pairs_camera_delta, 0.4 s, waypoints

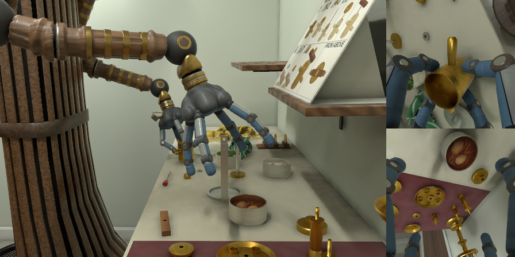R 83 64 863, 40 91 -1, 81 -36 -46, 195, tips 0 -110 179, 109 0 179, 0 109 179, -109 0 179. L -33 78 1490, 40 89 -21, -91 36 -18, 61, tips 0 41 177, 41 0 178, -1 -40 177, -42 -1 178. Camera 1209, -2 -98 -19

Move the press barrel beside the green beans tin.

R: position x=+0 y=+0 z=+0 thumb thumb_x=+0 thumb_y=+0 thumb_z=+0 index index_x=+0 index_y=+0 index_z=+0 middle middle_x=+0 middle_y=+0 middle_z=+0 ring ring_x=+0 ring_y=+0 ring_z=+0 | L: position x=+0 y=+6 z=+1 rotation rx=+2.0 ry=-0.2 rz=+0.6 grip=-15 thumb thumb_x=-1 thumb_y=-22 thumb_z=-10 index index_x=-25 index_y=-8 index_z=-11 middle middle_x=+13 middle_y=+31 middle_z=-16 ring ring_x=+28 ring_y=+8 ring_z=-13
